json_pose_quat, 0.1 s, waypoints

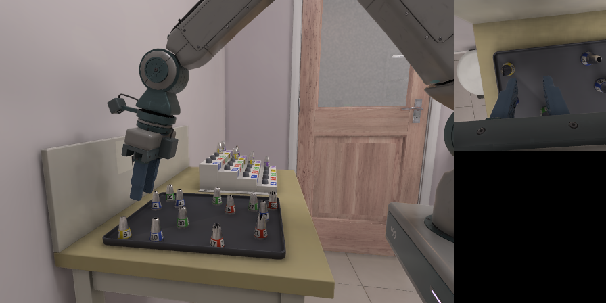R 640 91 85, 25 4 -97, 14 -99 0, 33. Camera 336 484 233, 31 -94 -16, -95 -32 -1
{"arm": {"position": [0.640, 0.091, 0.085], "rotation": [0.011, -0.989, -0.068, -0.129], "gripper": 0.033}}

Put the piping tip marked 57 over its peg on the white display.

{"arm": {"position": [0.642, 0.114, 0.080], "rotation": [0.012, -0.989, -0.069, -0.128]}}
